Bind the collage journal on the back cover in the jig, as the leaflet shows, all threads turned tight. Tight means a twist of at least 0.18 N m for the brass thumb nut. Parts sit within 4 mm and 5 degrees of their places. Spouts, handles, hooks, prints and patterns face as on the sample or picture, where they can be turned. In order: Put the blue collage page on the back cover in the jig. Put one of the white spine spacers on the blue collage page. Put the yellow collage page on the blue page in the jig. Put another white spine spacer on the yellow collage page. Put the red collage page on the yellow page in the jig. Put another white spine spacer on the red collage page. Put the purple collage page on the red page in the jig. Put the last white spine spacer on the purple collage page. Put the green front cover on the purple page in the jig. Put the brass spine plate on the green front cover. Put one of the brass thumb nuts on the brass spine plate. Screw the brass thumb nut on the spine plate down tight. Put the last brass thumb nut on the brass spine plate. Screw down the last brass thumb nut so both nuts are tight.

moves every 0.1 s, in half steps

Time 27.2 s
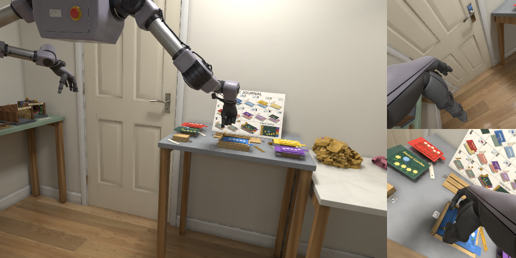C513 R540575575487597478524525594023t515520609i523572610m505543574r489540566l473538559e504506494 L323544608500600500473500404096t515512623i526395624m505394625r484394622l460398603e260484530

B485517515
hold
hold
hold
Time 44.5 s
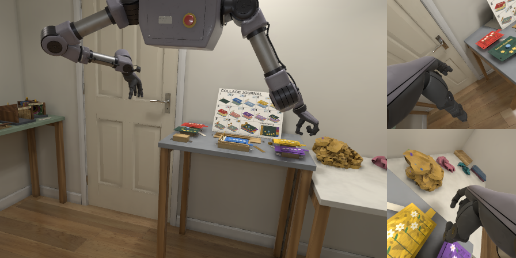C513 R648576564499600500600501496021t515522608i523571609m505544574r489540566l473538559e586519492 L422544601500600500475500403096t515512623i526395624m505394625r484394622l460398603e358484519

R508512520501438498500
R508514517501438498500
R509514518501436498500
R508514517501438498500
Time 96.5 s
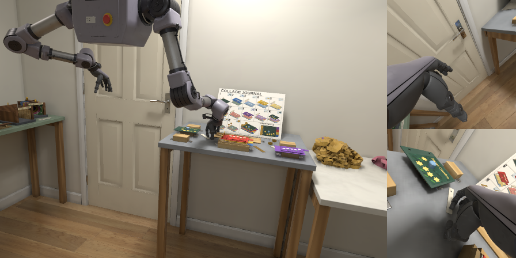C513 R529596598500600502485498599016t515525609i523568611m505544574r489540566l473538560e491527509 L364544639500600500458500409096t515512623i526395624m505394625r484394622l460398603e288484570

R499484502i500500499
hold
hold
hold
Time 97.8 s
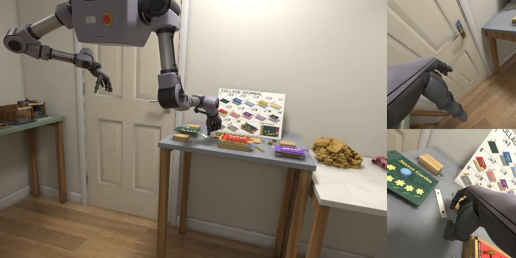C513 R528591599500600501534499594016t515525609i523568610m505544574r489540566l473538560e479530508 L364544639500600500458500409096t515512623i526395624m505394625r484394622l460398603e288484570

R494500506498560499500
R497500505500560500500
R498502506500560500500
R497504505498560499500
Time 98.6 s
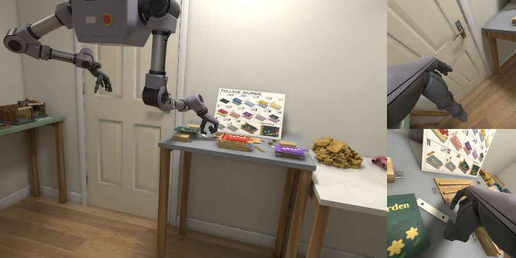C513 R527592601500600501594500535016t515525609i523568610m505544574r489540566l473538560e461532523 L364544639500600500458500409096t515512623i526395624m505394625r484394622l460398603e288484570

R499512502500536500500
R500508500500520500500
R500504500
hold
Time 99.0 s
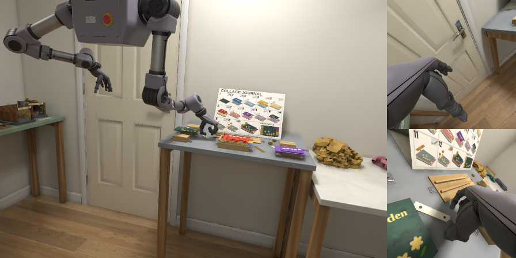C513 R527594601500600501597500523016t515525609i523568610m505544574r489540566l473538560e460532527 L364544639500600500458500409096t515512623i526395624m505394625r484394622l460398603e288484570

hold
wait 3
R500512500497500501500
R499524502
R499526502
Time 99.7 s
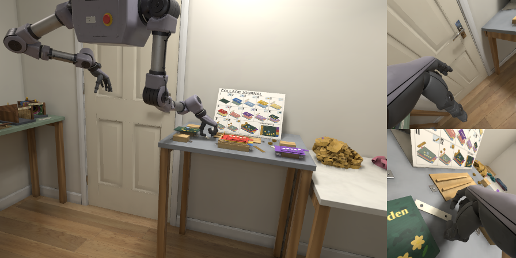C513 R527596601500600499597500524016t515525609i523568610m505544574r489540566l473538560e460532527 L364544639500600500458500409096t515512623i526395624m505394625r484394622l460398603e288484570

R499518502
R500510500
hold
hold
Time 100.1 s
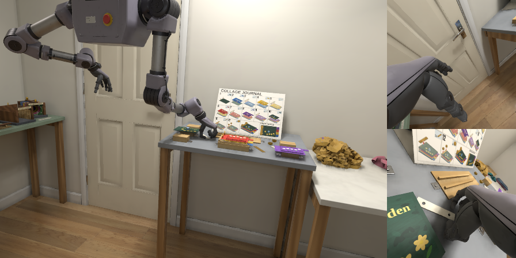C513 R527598601500600500597500524016t515525609i523568610m505544574r489540566l473538560e461532528 L364544639500600500458500409096t515512623i526395624m505394625r484394622l460398603e288484570

Rt500501500i500498500
Rt500505500i499495500
hold
Ri499495500
Ri499495500
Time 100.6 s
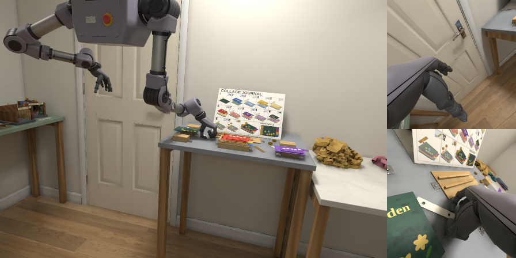C513 R527598601500600500597500524008t515530609i522562610m505544574r489540566l473538560e461532528 L364544639500600500458500409096t515512623i526395624m505394625r484394622l460398603e288484570

Rt500501500i500495500
Rt500502500i500495500
Rt500503500i500494500
Rt500501499i500498499
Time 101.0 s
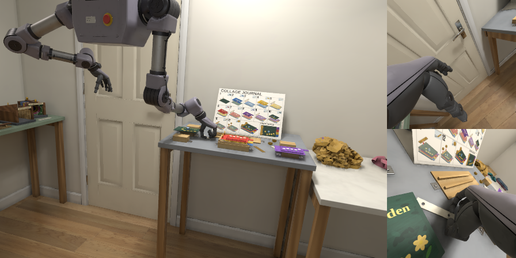C513 R527598601500600500597500524006t515530609i522558611m505544574r489540566l473538560e461532528 L364544639500600500458500409096t515512623i526395624m505394625r484394622l460398603e288484570

Rt501503498i500496497m500500498r500500498l500500498
Rm500500497r500500497
Rt501506498i500495498m500500497l500500497
Rm500500497r500500497
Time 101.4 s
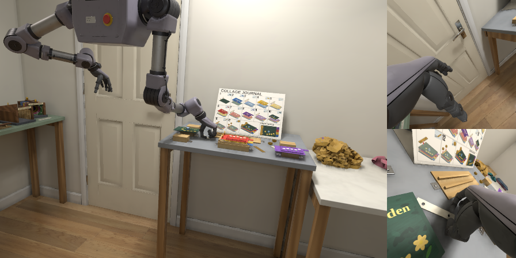C513 R527598601500600500597500524006t515530608i522557610m505544571r489540563l473538557e461532528 L364544639500600500458500409096t515512623i526395624m505394625r484394622l460398603e288484570

Rt501507498i500494498m500500497r500500497l500500498
Rt501508497i500493496m500500497l500500498
R500500500t501509497m500500497r500500497l500500498
R501494498
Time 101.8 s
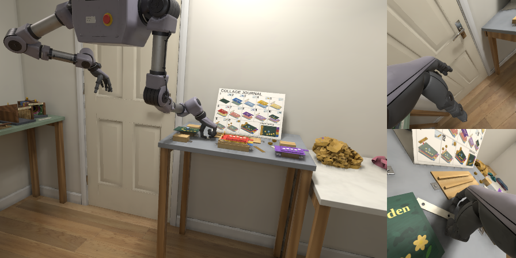C513 R527598601500600500597500524005t515530609i522557610m505544568r489540560l473538555e461532528 L364544639500600500458500409096t515512623i526395624m505394625r484394622l460398603e288484570

R505486496i499492496m500500497r500501497l500501498
R511472491
R516458487m500500497r500501498l500501498
R516454487
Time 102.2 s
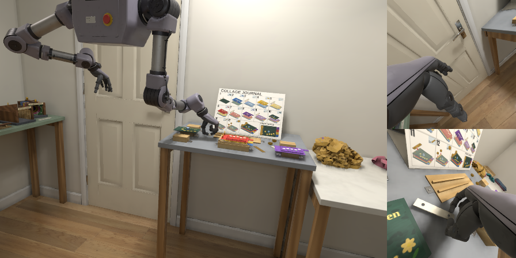C513 R529591599500600500597500524005t515531609i522557610m505544565r488541557l473539553e461532526 L364544639500600500458500409096t515512623i526395624m505394625r484394622l460398603e288484570

R511458491
R503476495m500501498r500501499l500501499
hold
hold
hold
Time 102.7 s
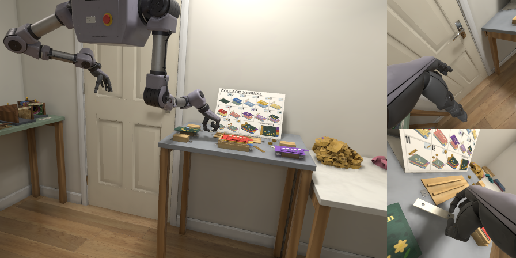C513 R530587598500600499597500524006t515531609i522557610m505545562r488542556l472540551e462532524 L364544639500600500458500409096t515512623i526395624m505394625r484394622l460398603e288484570

hold
R504486493500502500500
R508474484500508500500
R517466463499520502500
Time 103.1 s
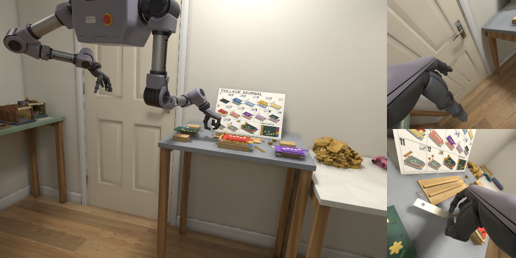C513 R531584596500600500598500520006t515531609i522557610m505545562r488542556l472540551e462532523 L364544639500600500458500409096t515512623i526395624m505394625r484394622l460398603e288484570

R522468445499532502500
R531470427499542502500
R535474418499550502500
R540474414501554503500
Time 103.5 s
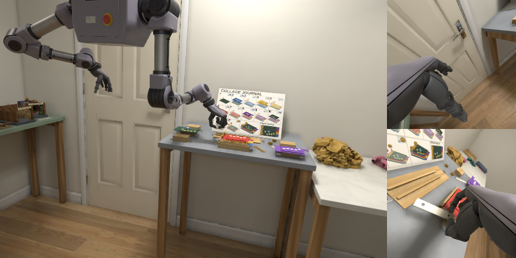C513 R538578581498600500599502488006t515531609i522557610m505545562r488542556l472540551e467532516 L364544639500600500458500409096t515512623i526395624m505394625r484394622l460398603e287484570

R538478414501552503500
R536486421499546502500
R529496431499538502500
R520508456499522502500
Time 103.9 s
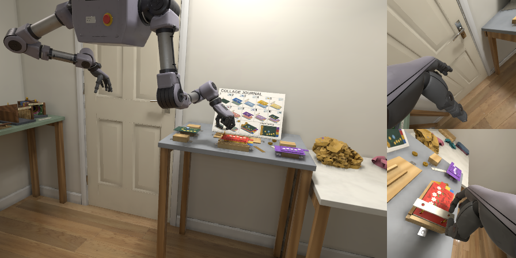C513 R544575565497600502591503459006t515531609i522557610m505545562r488542556l472540551e478530506 L364544639500600500458500409096t515512623i526395624m505394625r484394622l460398603e287484570

R509516475499510502500
R503516492
R502510497
hold
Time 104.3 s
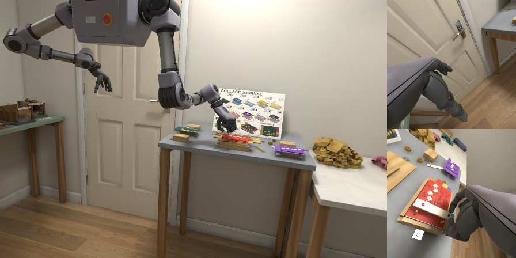C513 R545578564496600501590504457006t515531609i522557610m505545562r488542556l472540551e480529504 L364544639500600500458500409096t515512623i526395624m505394625r484394622l460398603e288484570

hold
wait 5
R497500501498500499500
R492502504
R490504508498500496500
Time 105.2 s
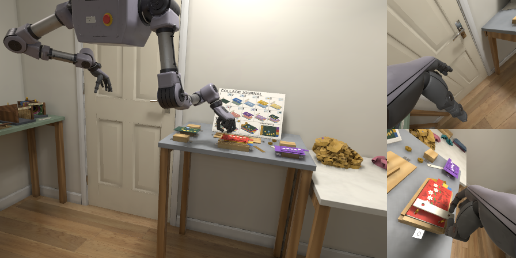C513 R544578564497600500590503457006t515531609i522557610m505545562r488542556l472540551e479529505 L364544639500600500458500409096t515512623i526395624m505394625r484394622l460398603e288484570

R490504508
R491506506
R492506504498502499500
R493508503
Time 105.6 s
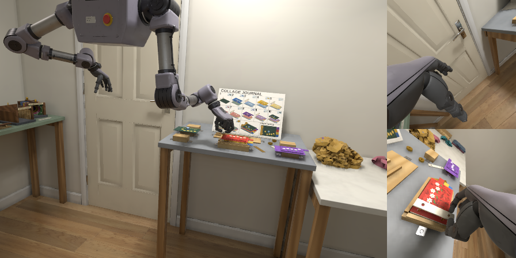C513 R543579565499600499590501456006t515531609i522557610m505545562r488542556l472540551e476530508 L364544639500600500458500409096t515512623i526395624m505394625r484394622l460398603e288484570

R496510502499500497500
R500512500
R500512500500500500500
R500512500
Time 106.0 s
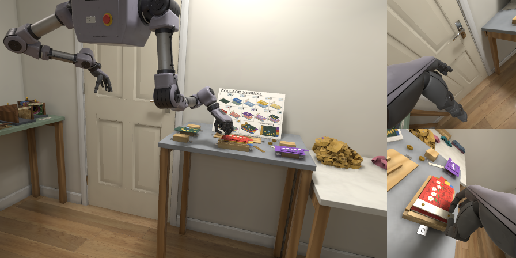C513 R543582565499600499590500457006t515531609i522557610m505545562r488542556l472540551e475530508 L364544639500600500458500409096t515512623i526395624m505394625r484394622l460398603e288484570

R500512500
R500512500
R500512500
R500508500
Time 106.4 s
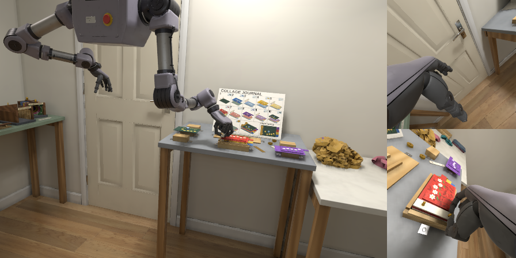C513 R543584565499600499590500457006t515531609i522557610m505545562r488542556l472540551e474531509 L364544639500600500458500409096t515512623i526395624m505394625r484394622l460398603e288484570

R500504500
hold
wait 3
R500504500
R500506500
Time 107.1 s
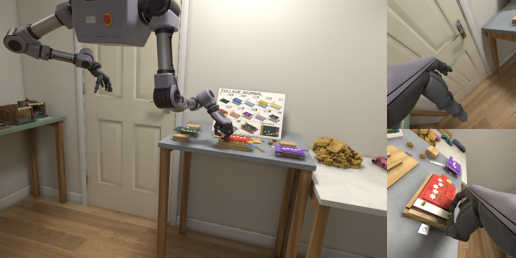C513 R543585565499600499590500457006t515531609i522557610m505545562r488542556l472540551e474531509 L364544639500600500458500409096t515512623i526395624m505394625r484394622l460398603e288484570

hold
Rt502507497i500494496
R500500500t501502499i500498499
Rt500499500i500501500
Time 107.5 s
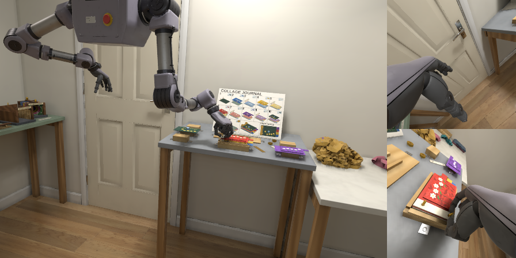C513 R543585565499600499590500457006t515530609i522557610m505545562r488542556l472540551e474531509 L364544639500600500458500409096t515512623i526395624m505394625r484394622l460398603e288484570

hold
Rt500498500i500502500
Rt500497500i501505500m500499503r500499503l500499502
Rt500495500i501508500m500498507r500499505l500499504
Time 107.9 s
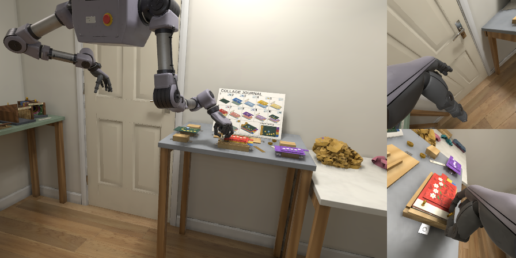C513 R542585565499600499590500457009t515529609i522560610m505545563r488542556l472539552e474531509 L364544639500600500458500409096t515512623i526395624m505394625r484394622l460398603e288484570

Rt500495500i501508500m500499509r500499505l500499505
Rt500497500m500499507r500499506l500499505
Rt500500499m500500505r500499505l500499504
Rt500501500r500499504
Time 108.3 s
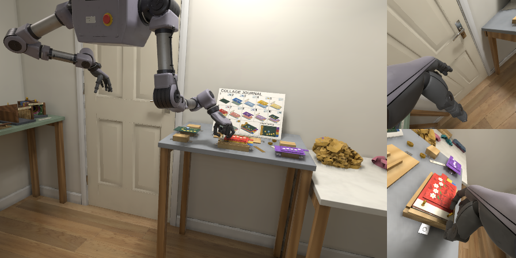C513 R542585565499600499590500457016t515525609i523567610m505543572r489540564l473538558e474531509 L364544639500600500458500409096t515512623i526395624m505394625r484394622l460398603e288484570

hold
Rm500501501l500500501
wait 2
R500486500
R500470500
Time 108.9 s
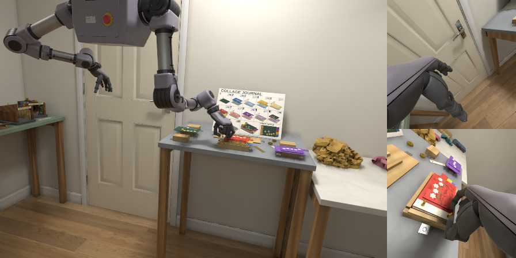C513 R542584565499600499590500457015t515525609i523567610m505544574r489540566l473538560e474531509 L364544639500600500458500409096t515512623i526395624m505394625r484394622l460398603e288484570

R500454500
R500450500
R500464500
hold
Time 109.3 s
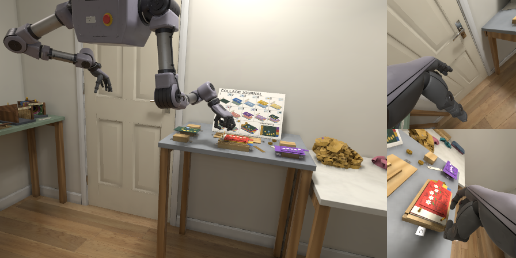C513 R543575565500600499590500457015t515525609i523567610m505544574r489540566l473538560e475530508 L364544639500600500458500409096t515512623i526395624m505394625r484394622l460398603e288484570

hold
hold
B500499500
B501492500
B504480500
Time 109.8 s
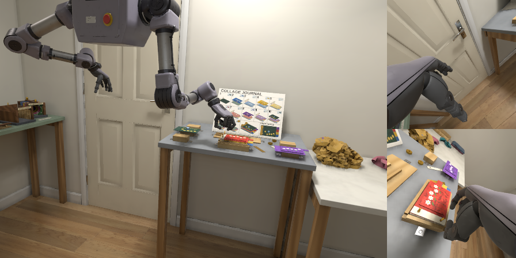C513 R543576565499600499590500457015t515525609i523567610m505544574r489540566l473538560e476530507 L365544639500600500458500409096t515512623i526395624m505394625r484394622l460398603e288484569

B507464500
B509451500
B510443500
B511440500
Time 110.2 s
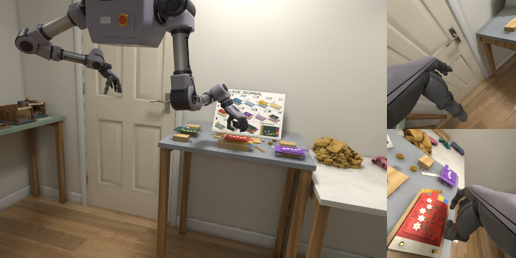C513 R561575560500600499590500457015t515525609i523567610m505544574r489540566l473538560e494530503 L383544634500600500458500409096t515512623i526395624m505394625r484394622l460398603e306484565

B511440500
B510444499
B509453499
B507466500
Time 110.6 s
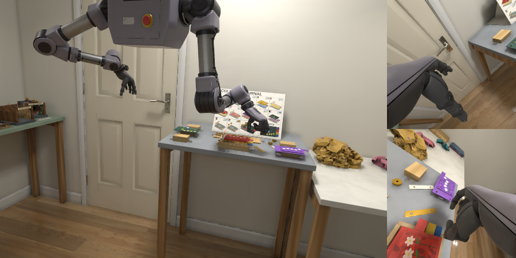C513 R585575554500600499590500456015t515525609i523567610m505544574r489540566l473538560e517530497 L407544628500600500458500409096t515512623i526395624m505394625r484394622l460398603e329484559

B504481500
hold
hold
hold
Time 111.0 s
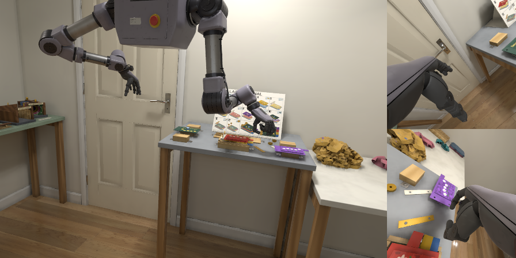C513 R589575553499600499590500456015t515525609i523567610m505544574r489540566l473538560e522530496 L411544628500600500458500409096t515512623i526395624m505394625r484394622l460398603e334484558

hold
hold
hold
R513490499500496500500t500497500i500503500
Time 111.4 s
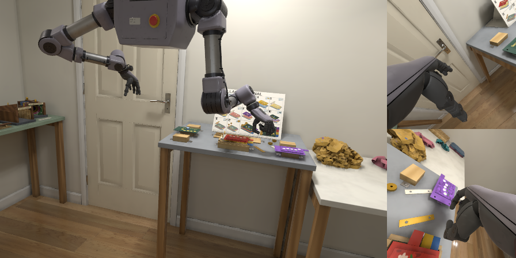C513 R589575553499600499590500456015t515525609i523567610m505544574r489540566l473538560e522530496 L411544628500600500458500409096t515512623i526395624m505394625r484394622l460398603e334484558

R527482499500490500500t500496500i500504500
R549486499500474500500
R559496498500458500500
R565504495501446498500
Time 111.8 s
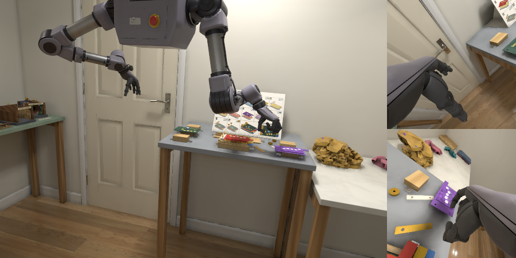C513 R598573553499600499596500473021t515522609i523571610m505544574r489540566l473538560e531527490 L411544628500600500458500409096t515512623i526395624m505394625r484394622l460398603e334484558

R564506497501442498500
R562510498501442498500
R560510499503444499500
R562512498502444501500
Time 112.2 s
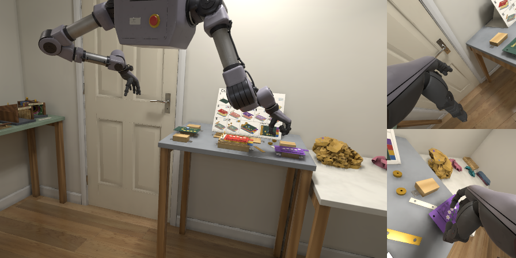C513 R611575553500600499599500513021t515522609i523571610m505544574r489540566l473538560e545519478 L411544628500600500458500409096t515512623i526395624m505394625r484394622l460398603e334484558

R563512496500442500500
R562512498503442499500
R562514498503442499500
R564512497503442499500
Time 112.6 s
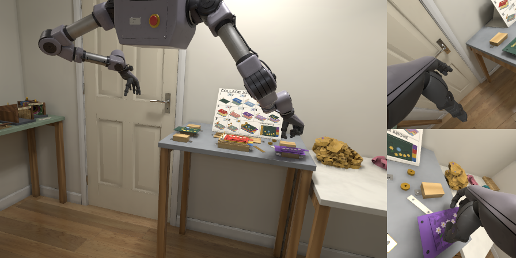C513 R624578552500600500585500553021t515522609i523571610m505544574r489540566l473538560e559509473 L411544628500600500458500409096t515512623i526395624m505394625r484394622l460398603e334484558

R562510498502444501500
R563512496500444500500
R560514497501446498500
R560520497501450498500
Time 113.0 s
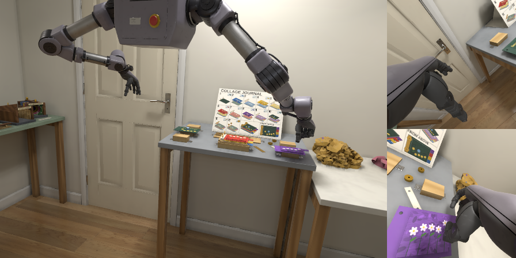C513 R637581552500600500558500582021t515522609i523571610m505544574r489540566l473538560e569503478 L411544628500600500458500409096t515512623i526395624m505394625r484394622l460398603e334484558

R560524497500456500500
R545528501502468501500
R524530504503482499500
R507524500
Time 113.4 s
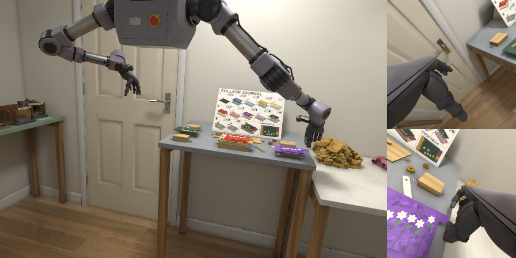C513 R646586552500600502538498593021t515522609i523571610m505544574r489540566l473538560e575503493 L411544628500600500458500409096t515512623i526395624m505394625r484394622l460398603e334484558

hold
hold
hold
hold
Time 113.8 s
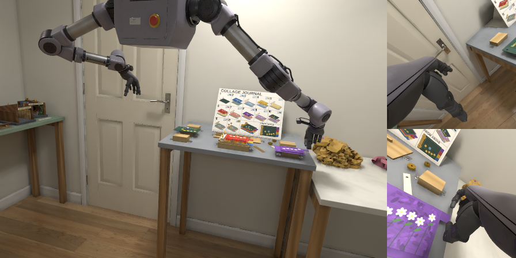C513 R646587552500600502537498593021t515522609i523571610m505544574r489540566l473538560e575504494 L411544628500600500458500409096t515512623i526395624m505394625r484394622l460398603e334484558

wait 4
R497500501
hold
hold
hold
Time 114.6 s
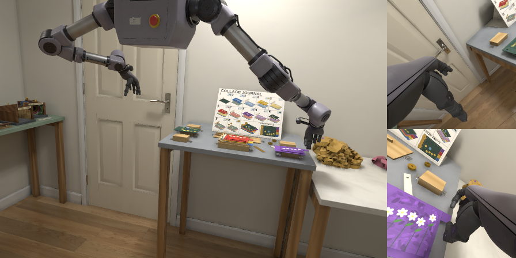C513 R646587552501600502537498593021t515522609i523571610m505544574r489540566l473538560e574504494 L411544628500600500458500409096t515512623i526395624m505394625r484394622l460398603e334484558

R498512499
R497524498499502502500
R496526499
R497518501
